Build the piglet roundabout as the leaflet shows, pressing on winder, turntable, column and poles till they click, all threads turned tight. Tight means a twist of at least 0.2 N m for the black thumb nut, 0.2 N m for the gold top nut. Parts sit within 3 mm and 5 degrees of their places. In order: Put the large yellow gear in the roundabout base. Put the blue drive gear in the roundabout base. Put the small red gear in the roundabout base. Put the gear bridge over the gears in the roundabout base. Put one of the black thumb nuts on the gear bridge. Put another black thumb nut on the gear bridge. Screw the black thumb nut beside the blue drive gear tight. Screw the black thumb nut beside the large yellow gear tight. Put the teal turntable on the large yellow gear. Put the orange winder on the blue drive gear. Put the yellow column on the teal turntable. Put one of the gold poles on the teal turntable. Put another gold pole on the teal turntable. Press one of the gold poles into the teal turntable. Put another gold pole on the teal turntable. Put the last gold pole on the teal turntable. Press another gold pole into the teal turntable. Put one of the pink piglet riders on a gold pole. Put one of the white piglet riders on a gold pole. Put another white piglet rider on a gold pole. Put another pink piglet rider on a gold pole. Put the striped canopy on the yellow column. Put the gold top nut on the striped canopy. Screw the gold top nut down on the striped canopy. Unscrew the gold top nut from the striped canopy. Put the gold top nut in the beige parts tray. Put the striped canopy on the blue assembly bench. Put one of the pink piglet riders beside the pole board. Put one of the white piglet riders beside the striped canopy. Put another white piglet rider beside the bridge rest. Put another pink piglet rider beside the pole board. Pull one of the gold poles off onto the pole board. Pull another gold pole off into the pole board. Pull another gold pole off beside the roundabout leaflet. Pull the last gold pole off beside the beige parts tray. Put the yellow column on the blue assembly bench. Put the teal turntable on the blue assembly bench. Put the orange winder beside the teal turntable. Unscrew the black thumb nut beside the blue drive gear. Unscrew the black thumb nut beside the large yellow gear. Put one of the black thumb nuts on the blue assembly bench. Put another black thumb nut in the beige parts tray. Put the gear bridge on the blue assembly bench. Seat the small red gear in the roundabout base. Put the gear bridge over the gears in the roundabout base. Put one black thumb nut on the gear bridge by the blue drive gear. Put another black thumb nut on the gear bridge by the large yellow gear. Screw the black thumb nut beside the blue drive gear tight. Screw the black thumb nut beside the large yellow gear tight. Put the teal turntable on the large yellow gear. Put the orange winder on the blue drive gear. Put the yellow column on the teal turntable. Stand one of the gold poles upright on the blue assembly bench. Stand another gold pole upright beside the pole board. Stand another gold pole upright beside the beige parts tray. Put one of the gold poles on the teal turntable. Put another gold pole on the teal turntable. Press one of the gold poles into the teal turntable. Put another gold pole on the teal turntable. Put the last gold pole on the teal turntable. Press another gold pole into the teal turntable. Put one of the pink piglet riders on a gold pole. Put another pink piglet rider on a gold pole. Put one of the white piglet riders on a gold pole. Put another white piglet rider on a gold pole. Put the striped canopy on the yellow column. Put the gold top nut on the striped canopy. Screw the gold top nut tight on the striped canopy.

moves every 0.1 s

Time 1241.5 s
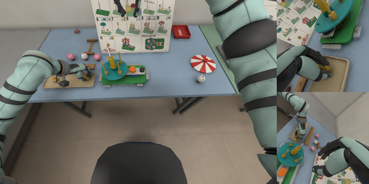C562 R492538340500600500404500529026t513520605i520559606m506559606e563536299 L433604325500600500448500415011t513473605i520448606m505450606e379583249 E501546

Li500507499m500500499
Lt500498499i499501500m500502499
Lt500492498i499501499m500504499
Lt501488497i499501499m500505498
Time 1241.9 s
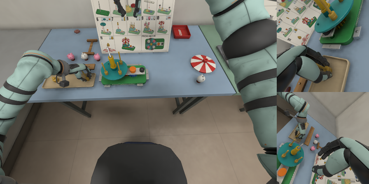C562 R492538340500600500404500529026t513520605i520559606m506559606e563536299 L433604325500600500448500415010t513473604i520451606m505451605e379583249 E501546

L501492499t501490498i499503499
L501479499
L506469502500502500500m499505498
L516466508500506500500i499504498e505485527
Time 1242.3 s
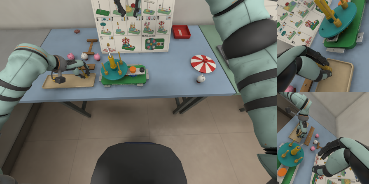C562 R492538340500600500404500529026t513520605i520559606m506559606e563536299 L434597326500600500447500415009t513472605i520450606m505451605e378578253 E501546

L528470514500510500500e515490537
L539478518500514500500e524495542
L544483521500517500500t500491497m500505498
L545484521501518499500t500489497i499505499m500506498
